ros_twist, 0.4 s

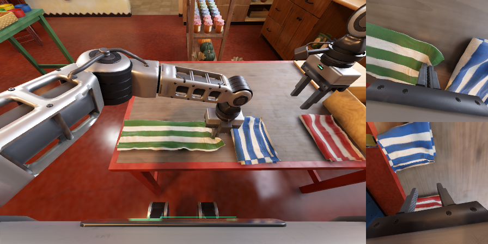R 419 -370 953, -4 0 -100, 100 1 -4, 49. L 374 -122 814, 0 6 -100, 0 -100 -6, 4. Base. Head 0 54. Camera 113 0 1255, 58 0 -81, 0 -100 0

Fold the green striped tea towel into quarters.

right_twist: {linear: {x: 0.000, y: 0.000, z: 0.000}, angular: {x: 0.00, y: 0.00, z: 0.00}}
right_gripper: {position: 0.049}
left_twist: {linear: {x: 0.001, y: 0.018, z: 0.034}, angular: {x: -0.03, y: -0.01, z: 0.00}}
left_gripper: {position: 0.004}
cmd_vel: {linear: {x: 0.000, y: 0.000}, angular: {z: 0.000}}
head: {pan: 0.00, tilt: 0.00}
